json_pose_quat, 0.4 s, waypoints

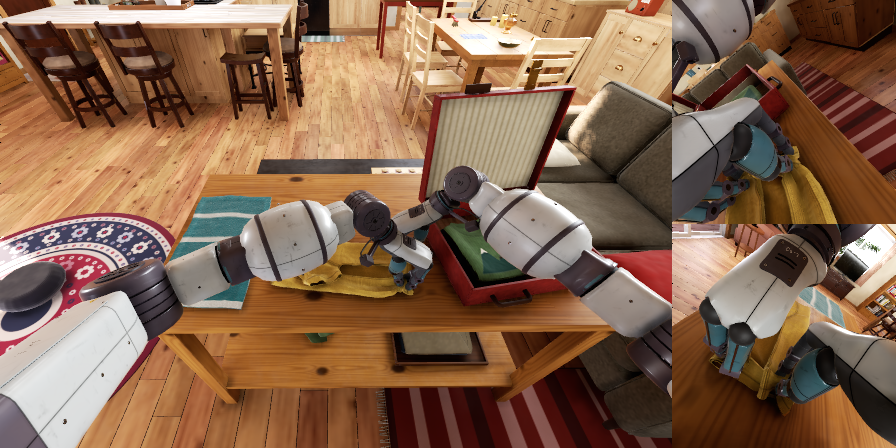R 720 -191 816, 0 0 -100, 6 100 0, 0, tips 21 46 154, 31 67 155, 5 66 156. L 618 -183 815, 1 -2 -100, 4 100 -2, 0, tips 21 -46 154, 32 -66 155, 5 -62 153. Base. Head 0 45. Camera 196 -1 1449, 71 0 -71, 0 -100 0
{"right": {"position": [0.720, -0.191, 0.816], "rotation": [0.001, 0.030, 1.000, -0.001], "gripper": 0.000, "thumb": [0.021, 0.046, 0.154], "index": [0.031, 0.067, 0.155], "middle": [0.005, 0.066, 0.156]}, "left": {"position": [0.618, -0.183, 0.815], "rotation": [0.004, 0.022, 1.000, -0.010], "gripper": 0.000, "thumb": [0.021, -0.046, 0.154], "index": [0.032, -0.066, 0.155], "middle": [0.005, -0.062, 0.153]}, "base": [0.000, 0.000, 0.000], "head": [-0.002, 0.785]}

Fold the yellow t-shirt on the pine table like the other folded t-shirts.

{"right": {"position": [0.721, -0.170, 0.854], "rotation": [-0.002, 0.030, 0.999, -0.025], "thumb": [0.026, 0.086, 0.136], "index": [0.028, 0.042, 0.143], "middle": [0.007, 0.052, 0.149]}, "left": {"position": [0.618, -0.163, 0.854], "rotation": [0.001, 0.022, 0.999, -0.028], "thumb": [0.026, -0.083, 0.137], "index": [0.028, -0.040, 0.143], "middle": [0.006, -0.053, 0.148]}}
